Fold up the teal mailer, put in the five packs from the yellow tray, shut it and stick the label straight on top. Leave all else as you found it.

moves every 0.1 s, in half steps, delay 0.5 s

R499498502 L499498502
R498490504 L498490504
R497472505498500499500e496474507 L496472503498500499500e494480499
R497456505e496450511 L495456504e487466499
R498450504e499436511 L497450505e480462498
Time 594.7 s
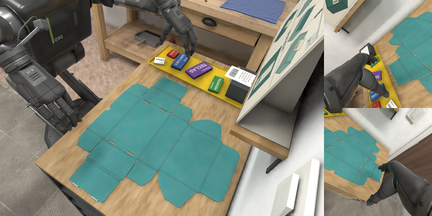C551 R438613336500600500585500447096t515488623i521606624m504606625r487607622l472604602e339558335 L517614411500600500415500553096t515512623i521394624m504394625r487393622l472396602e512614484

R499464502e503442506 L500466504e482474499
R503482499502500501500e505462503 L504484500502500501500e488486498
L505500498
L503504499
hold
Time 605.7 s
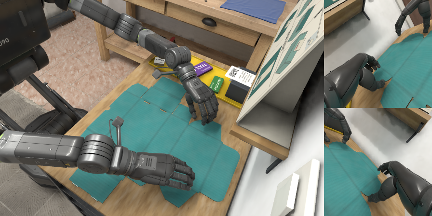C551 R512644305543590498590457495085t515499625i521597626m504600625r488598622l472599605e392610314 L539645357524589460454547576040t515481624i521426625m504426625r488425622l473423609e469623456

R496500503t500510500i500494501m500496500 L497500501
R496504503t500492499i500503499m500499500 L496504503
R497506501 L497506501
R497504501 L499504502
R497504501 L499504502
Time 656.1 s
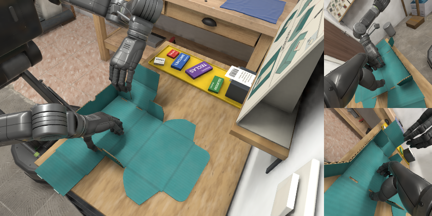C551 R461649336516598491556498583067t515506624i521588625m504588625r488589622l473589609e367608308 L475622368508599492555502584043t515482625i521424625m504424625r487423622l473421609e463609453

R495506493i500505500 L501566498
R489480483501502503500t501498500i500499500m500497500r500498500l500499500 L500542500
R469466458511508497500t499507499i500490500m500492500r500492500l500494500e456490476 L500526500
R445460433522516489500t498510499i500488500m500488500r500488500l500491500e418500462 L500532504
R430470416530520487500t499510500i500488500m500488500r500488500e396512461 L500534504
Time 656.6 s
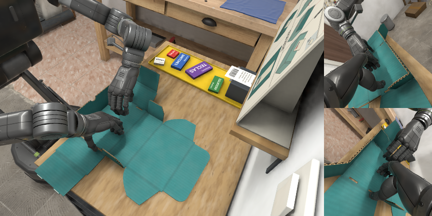C551 R461649336515598491556499583067t515506625i521588625m504588625r488589622l473589609e367607308 L475645365515598490556500583046t515483625i521423625m504422625r487422622l473420609e460621456

R429480413532522488500t500511500i500489500m500494500r500494500l499492499e396516470 L501534503
R429488413532522488500t500511500i500495500m500495500r500495500l500497500e398516478 Li501498501
R428500415531520490500t500504500i500496500m500497500r500496500l500496500e403518485 Li501497502
R428510415531520490500t500502500i500497500m500497500l500498500e408520493
R433520422529520489500i500498500l500499500e419518498 Li502496502
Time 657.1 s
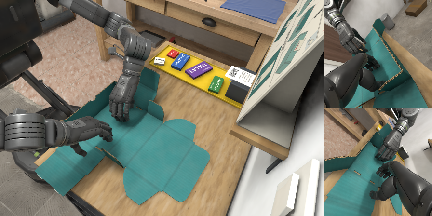C551 R451642325520598502563486576051t515512624i521579625m504577625r488578622l473580610e353607302 L474649365515598489556501583046t514484624i520424625m504422625r487422622l473421609e459623457

R459532450520514493500t500503500l500499500 Li502495501
R487540482t500509498i500497499m500498499 Lt501497500i502494501
R504530505t500502500i500499500m500499500 Li502493501
R509512509i500501500m500501500
R510502510m500501501 Lt501497500i502493501
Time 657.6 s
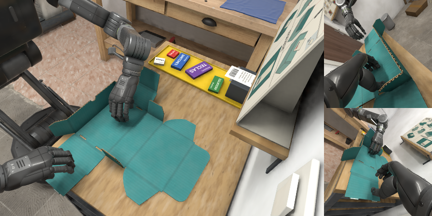C551 R433642304532592523573461556036t515520624i521571625m504571625r488572622l472574609e329611299 L474649364515598488556502583046t514485625i520426625m504422625r487422622l473421609e459623457

R513500514
R514500517 Li502493501
R513500518
R510502515 Li501492501
R509500509t503506500
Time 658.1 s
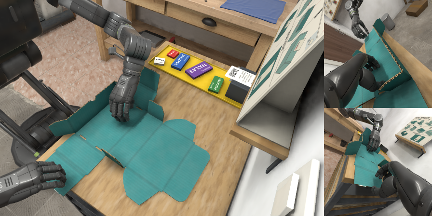C551 R432648303534591525573458553033t515523624i521571625m504571625r488572622l473574609e327614299 L475649365515598488555502583046t515484624i521424625m504422625r487422622l473421609e459623457

R508492507t504508499
R507480508t504509499 Lt501497500i502491501
R510466510t504509499
R511460513t505511499 Li502491501
R509472512t505513499 Li502490501
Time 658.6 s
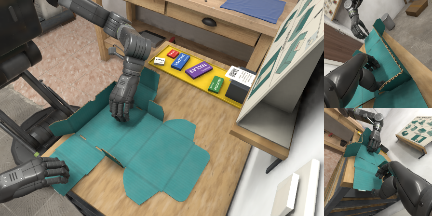C551 R433647305534591524574458553039t512517625i521571625m504571626r488572622l473574609e328614299 L475649365515598488555502583046t515484624i521424625m504422625r487422622l473420609e459623457

Rt506515498
R507498508t506516498 Lt501497500
Rt507516498
Rt507517497 Li501489501
Rt507517497 Lt500497500
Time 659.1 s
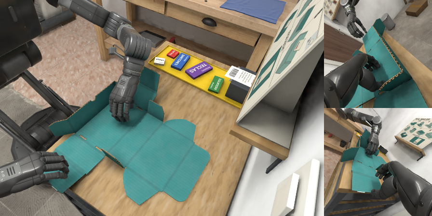C551 R434640306534591524574458553041t512515625i521571625m504571626r488572622l473574609e329612299 L475649365515598488555502583046t515484624i521424625m504422625r487422622l473421609e459623457

R511492513t507517497
R518476526t507517497
R527464538t507517497
R533468548t507518497 Li502488501
R537480553t507517497e523492499
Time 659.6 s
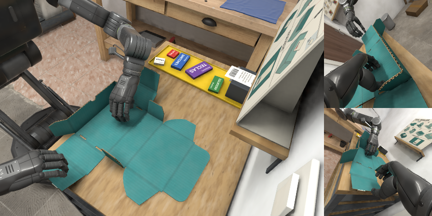C551 R434639306534591524574459553038t513518625i521571625m504571626r488572622l473574609e329612299 L475649365515598488555502583045t515484624i521424625m504422625r487422622l473421609e459623458

R537494553 Lt501497500
R518492521t503501500
R483484472t501497501
R468482446t500494502 Lt501499500i502490501
R478490465t499492502
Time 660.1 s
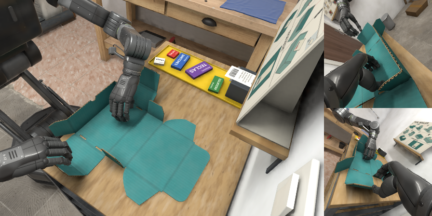C551 R439631314534591524574458553021t518535622i521571625m504571626r488572622l473574609e333609298 L475649365515598488555502583045t515483624i521423625m504422625r487422622l473421609e459623458

Rt497491502 Lt501500501
Rt496492501
Rt496494500
hold
Rt499498500 Lt500501500
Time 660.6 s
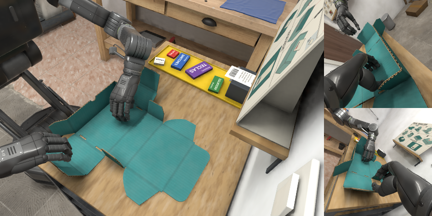C551 R437628310534591525573458553025t519531623i521571625m504571626r488572622l472574609e331608298 L475649365514598488555502583045t515483624i521423625m504422625r487422622l473421609e459623458

R504502497
R506506497
Lt500501500i501489501
hold
hold
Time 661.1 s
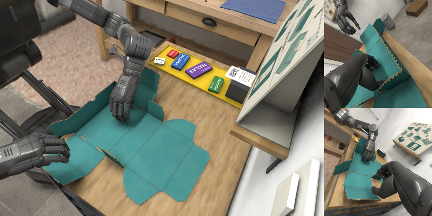C551 R437628310534591525573458553033t515523624i521571625m504571626r488572622l472574609e331608298 L475649365515598489555501583045t515482625i521423625m504422625r487422622l473421609e459623457

R497496539497518505500t500495500i500505500m500506500r500506500l500505500
R492492580494534511500t500489500i500511500m500511500r500511500l500511500
R488486605496542511500t500484500i500516500m500516500r500513500l500516499 Lt500501500
R487486598497540510500r500512500l500511499
R487488593497538510500 Li502488501
R489488590497538510500l500501500e523496499
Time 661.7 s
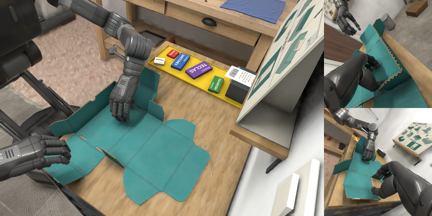C551 R437629310534591525574458552034t515522624i521571625m504571626r488572622l472574609e330607298 L475649365514598488555502583045t515483624i521423625m504422625r487422622l473421609e459623458

R493502583497540510500l500501500e545514502 Li502487501
R496530569497544510500 Lt501501501
R501562544498538508500
R508592514500522504500
R510592482501502503500t500506500i500494500m500495500r500496500l500495500
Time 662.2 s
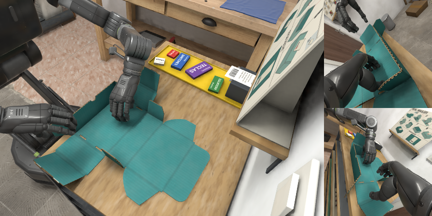C551 R434626334531595509591468526067t515506624i521588625m504588626r488588622l472590609e326601297 L475649365514598488556502583045t515483624i521424625m504422625r487422622l473421609e459623458

R504558456499484502500 Lt501503500
R507518442500472500500t500506500i500494500m500495500r500495500l500495500
R527498442500466500500t500501500i500499500m500499499r500495500l500497500 Lt501503500
R551494453500464500500t500506500i500497500m500498499
R567492473500464500500t500511499i500494500m500497499r500494500l500495500 Li502487500
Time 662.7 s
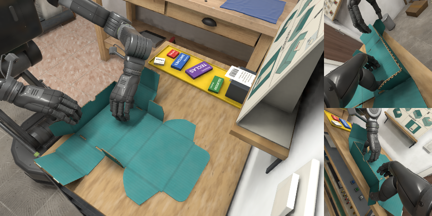C551 R433637346526596500596474500068t515505624i521588625m504588626r488589622l472591609e335609298 L475649365514598488555502583045t515482625i521423626m504422625r487422622l473421609e459623458

R571490496501464498500t500515499i500492500m500496500 Lt501503500
R566486521501464498500t499499500i500501500m500499501r500501500l500501500
R554480543500468500500t499494500e571496512 Lt501503501
R538468560500474500500t499492500r500503500l500502500 Lt501503501
R520466568500482500500t499496500
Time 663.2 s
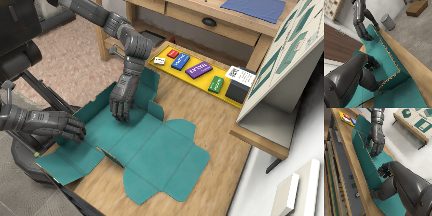C551 R439644334525597506594475525054t516512624i521581625m504582625r488581622l472583609e334606298 L475649365514598488556502583045t515483624i521423626m504422625r487422622l473421609e459623458

R503480565 Li502487501
R491496557t500501500
R487506545500500500500t501503500
R487506532t502504500 Lt500504501i502486501
R490506518
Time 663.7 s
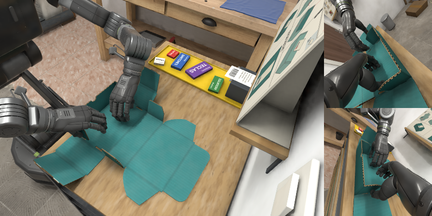C551 R452638343522597513583474549054t514511624i521580625m504581626r488581622l472583609e350605300 L475649365515598488555502583045t515483624i521423625m504422625r487422622l473420609e459623457

R499496493t503503500
R512480458t503503501
R512454436 Lt500505500
R500428438
R481428469500504500500t500499500e477462487
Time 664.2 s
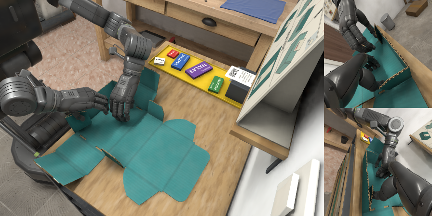C551 R450637355522597513582474551054t513511624i521580625m504581626r488581622l472582609e352606301 L475649365515598488555502583045t515483625i521423625m504422625r487422622l473420609e459623457

R465464513500514500500 Lt500505500i501486500
R456500547500522500500t499499499
R454516559500524500500 Lt500505500
R464528549500520500500
R486552525 Lt501506501
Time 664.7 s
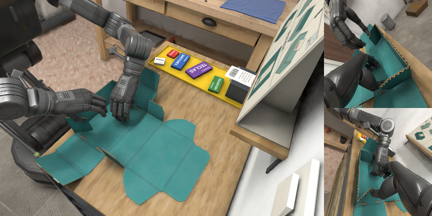C551 R450627345522597513582474551051t516515625i521581625m504581626r488581622l472582609e348600299 L475649365514598488555502583045t515483624i521423626m504422625r487422622l473421609e459623457

R512558500
R530536482
R534510480 Li502486501
R521500487
R506498497
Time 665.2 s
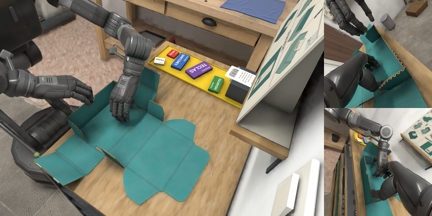C551 R440628355525597509589474536052t515514624i521581625m504581626r488581622l472582609e343600298 L475649365514598488555502583045t515483624i521423625m504422625r487422622l473421609e459624457

R495492502 Li502485501
R493478501
R497454496e499472497
R514446475495492502500t500505500i500495500m500494499r500495500l500495500
R536462442485476503500t500511500i500489500m500489499r500489500l500489500
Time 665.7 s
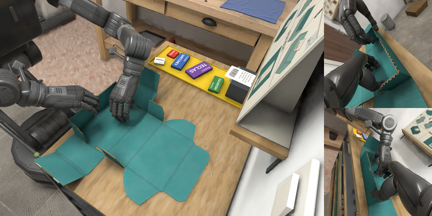C551 R445635353524597509590474536052t515513624i521581625m504581626r488581622l472582609e346603299 L475649365515598488556502583045t515483624i521423625m504422625r487422622l473421609e459623457

R555486416476460503500t500503500i500498500m500499500r500494500l500495500 Li502485500
R566494406471454502500i500499500m500499500r500499500 Lt501507500
R568502410470452501500t500502500i500497500m500497500r500497500l500498500
R570512418470452501500i500495500m500495500 Li502484500
R577522423469452499500i500495500m500495500
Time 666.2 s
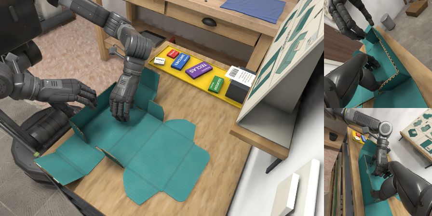C551 R445626350523597507588476540047t515516624i521578625m504578625r488579622l472580609e347597298 L475649365514598488556502583045t515483624i521423626m504422625r487422622l473420609e459623457

R577530431470454500500t500501500i500499500m499500500
R568530444475462500500t500499500m499500500
R539520467484478500500t500501500i500499500
R515506485491492500500t500506499i500496499m501498499
Rt501512498i500494499m501496499 Lt500507501
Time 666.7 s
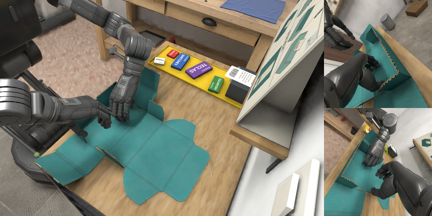C551 R461626327521597492565492576034t515522624i521571625m504571625r488571622l472573609e365596305 L475649365514598488556502583046t515484624i521423625m504422625r487422622l473421609e459623457

Rt500501500i500500501m500499500
Ri500503501
R501502498i500503501m500501501 Li501484500
hold
Lt500507501
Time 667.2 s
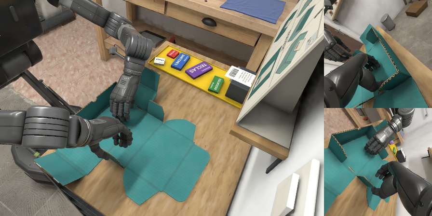C551 R472631318524596484546504589029t515525624i521568625m504570625r488570622l472572609e378595313 L475649365514598488556502583046t515483624i521423625m504422625r487422622l473420609e459623457

hold
hold
Lt500502501i500496501
R500502500 Lt500494499i500504500m500502499
Lt501488498i500508499m500503499
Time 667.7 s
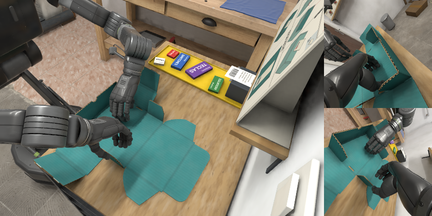C551 R472631318524596483546504589030t515524624i521569626m504569625r488570622l472572609e378595313 L475649365515598488556502583046t515483624i521422625m504422625r487422622l473421609e459623457

R501518498 Lt501486497i500509499m500504499
R504538497 Lm500502500
R504554497e498520499 Lt502488499
R504556500 Lt501498500m500499500
R504540502 Lt501504501i501505501
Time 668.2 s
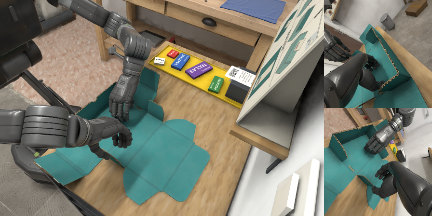C551 R472631318524596483546504589030t515524624i521569626m504569625r488570622l472572609e378595312 L475649365515598489556501583048t514484624i520419625m504424625r487422622l473421609e459623457

R504520502 Lt501506502i501504501m500498501
Lt501507502
Ri500497500m500499500r500498500l500499500
Rt500504501i500493500m500495500r500494500l500495500 Lt500508501i501502500m500499500
hold
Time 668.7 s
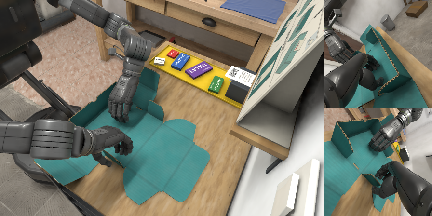C551 R472642317524596483546504589030t515524624i521569626m504569625r488570622l472572609e377600313 L474649364514598488556503583035t514473622i520421624m504425624r487422622l473420609e459624457

Rt500504500i500493499m500495500r500494500l500495500
Rt500506500i500493500m500495500r500494500l500495500 Lt500508502
Rt500506500i500494500m500495500r500494500l500495500
Ri500495500m500495500r500494500l501495500 Lt500509502
Rt500506500i500493500m500495500r500494499l501495500
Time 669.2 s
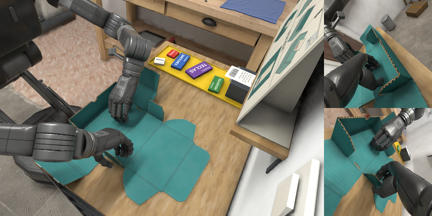C551 R472643317524596483546504589023t515527625i521564626m504565625r488565622l472569609e377600313 L474649364514598488556503583036t515474623i520422624m504423625r487422622l473421609e459624457

Rt500506500i500494500m500495500r500494499l500495500
Rt500506500m500495500r500494500l500495500
Rt500501500m500495500l500495500
Rt500504498i500495498m500500499r500496500l500493500
Rt500510497i500492497m500500499r500495500l500492500
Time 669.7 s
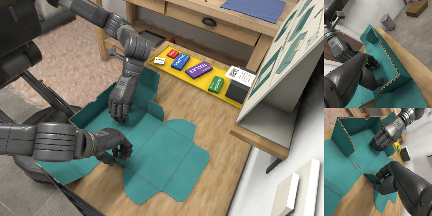C551 R472643317524596483546504589008t515534625i521555626m504558625r488557622l473561609e377600313 L474649364514598488556502583036t515474623i521422624m504423625r487422622l473420609e459624457

Rt501515494i499490496m500499498
Rt501517494i499489496
Ri498488496m500498499
Rt501513495i498487495
R497494505497500496500i498486495
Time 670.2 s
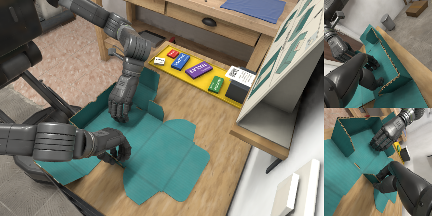C551 R472643317524596483546504589001t516537625i522552626m504554625r488549622l472552609e377600313 L474649364514598488556502583036t515474623i521422624m504423625r487422622l473421609e459624457

R491488511493500492500
R480482519488500484500
R470480525485500478500
R461482529484500475500
R457486533484498475500
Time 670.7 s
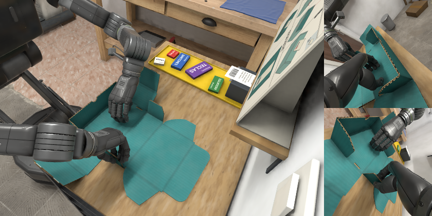C551 R472642318525595483546504588000t515539624i520553626m504552624r488547622l472549609e377600312 L474649364514598488556502583036t515474623i521422624m504423625r487422622l473421609e459624457

R456490535487498482500 L507532508505500498500
R456498535e452496480
R459510532t502515495i499488496r500499499
R462520532
R467530527
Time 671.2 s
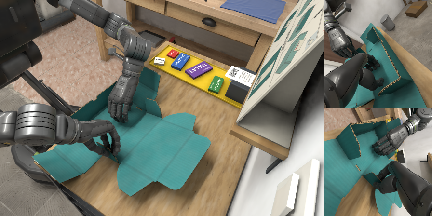C551 R466639322541586471548507588000t515538624i521552626m504552624r488547622l472549609e362602304 L474649364514598488556502583037t514475623i522423624m504423625r487422622l473421609e459624457

R470538525t505516495i500490497
R482534515
R493526508
hold
R502516501
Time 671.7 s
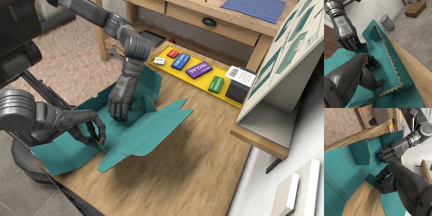C551 R456639329546583468548507587000t513536625i520550626m504552624r488546621l472549609e352602300 L474649364514598488557502582038t514477623i522425624m504423625r487422622l473421609e459623457

hold
hold
R499518502501506503500t505521493i499489496m500499500r501498499
R497522505501514503500t506530486i498484493m500496498r501497499 L510526508
R493526508503518504500t507534483i497481491m500495497r501496498 L508494511498502504500
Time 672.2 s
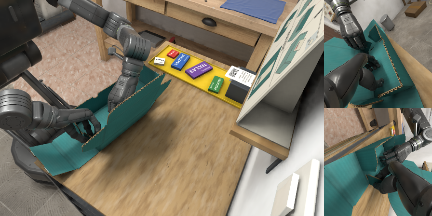C551 R454642331546583468548507588000t514537625i521550626m504552624r487546621l472549609e350603300 L474649364514598488557502582038t514477623i522425624m504423625r487422622l473421609e459623457

R493526508503516504500t507535483i497480491m500495498 L507454516493504508500
Rt507534483i497479490r501494497 L503416515488506509500
R495522502500504504500 L497394514486508508500t501502500i500499501
L494398515486508508500
L497436510492506507500
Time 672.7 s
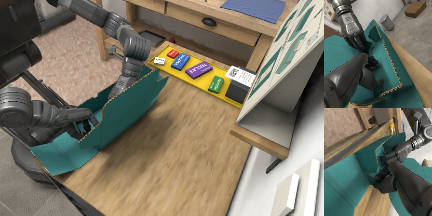C551 R453642332544583465554506584000t515538624i522551626m504550623r487548622l472549609e350603300 L474649365513598488557502582040t514479624i521423625m504423625r487422622l473420609e459624457

hold
hold
R500498500500500500500 L500498500
hold
hold
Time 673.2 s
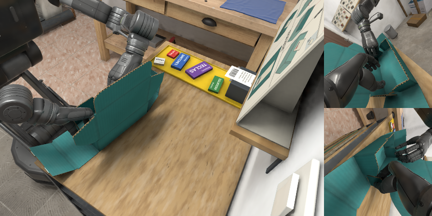C551 R453643333543583463557507582000t514538624i521551626m504550623r487547621l472549609e349603300 L474627368505597477561515578046t515484624i521422626m504423625r487422622l473420609e462617459

R496506503
hold
hold
R494518503503500504500 L494482506497502501500
R492526502503502506500 L497464514493502505500
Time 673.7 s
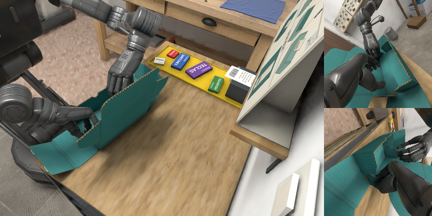C551 R453642332543582463557506582000t515538624i521551626m504550623r487547622l472549609e349603300 L474627368504597478561515578046t515484624i521423626m504423625r487422622l473420609e462617459

R492528502 L520452543485498510500
L547452572481492514500
L563454589479490518500
L564456590478490520500
L567466590479490518500
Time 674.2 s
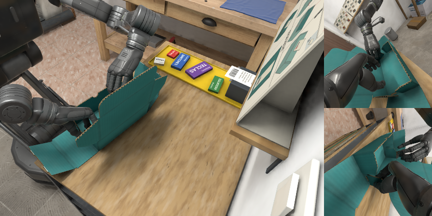C551 R453643333543583464558506582000t515538624i521551626m504550623r487547622l472549609e349603300 L473624369503597475562518577046t515484624i521423626m504423625r487422622l473420609e462616459

Rt505534483m501496498r501496498 L573480588477490517500
L574506584477490517500
L570530575479488518500
L552572551479488518500
L525606521479490518500e469562524
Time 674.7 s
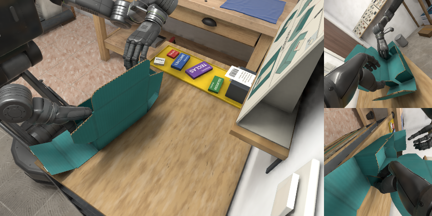C551 R452643333543583463558506581000t515538624i521551626m504550623r487547621l472549609e349604300 L488612389492590457551540576046t515484624i521423626m504423625r487422622l473420609e463618474

L498626492479490518500e458578514
L480612475478490515500t500502500i500498500m500497500r500497500l500497500e453578502
L468562455485500503500t500506500i500495500m500494500r500494500l500496500e468552484
L465504444490508490500t500502500i500498500m500498500r500498500l500498500e489520474
L466474442491512484500t500505500i500495500m500495500r500495500l500495500
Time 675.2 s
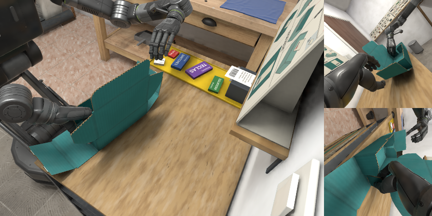C551 R452643333542583463558506581000t514538624i521551626m504550623r487547621l473549609e349604300 L502624404483578439536562569046t515484624i521423626m504423625r487422622l473420609e459627483

L466480445491512484500i499495500
L466486445491514484500
L467488443490516481500i499496499
L469490444492520482500
L470492447493522480500t500498500i500501500m500502500r500502500l500503500
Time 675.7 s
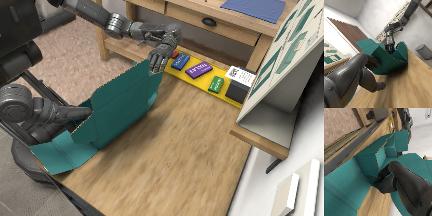C551 R452643333542583463558506581000t514538624i521551626m504550623r487547621l473549609e349604300 L495636394482568429536571560053t515487624i521420626m504419625r487418622l473417609e453637479

L474494456496524475500t500496500m500501500
L477496467499522472500t500489499i501505500m500503499r500505500l500505500
L480500475500514470500t501479497i501511499m500505499
L480506478499504470500t501477496i500513499m500507499r500505500l500504500
L484514487499496470500t502473493i500516498m500511499r500504500l500503500
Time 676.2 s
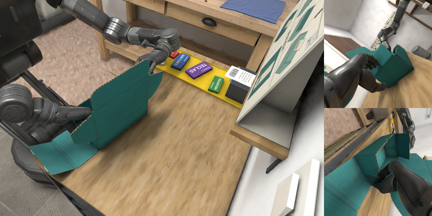C551 R452643333542583463558506581000t514538624i521551626m504550623r487547621l473549609e349604300 L487633380482565427556568547059t515490624i520415625m504416625r487415622l473414609e454636468

L490516492500492470500t499510502i500500501m500502501
L490514492500494479500t500513502i501497501
Lt500518503i501495501
L498506495t500511501i501497500
Lt500501500
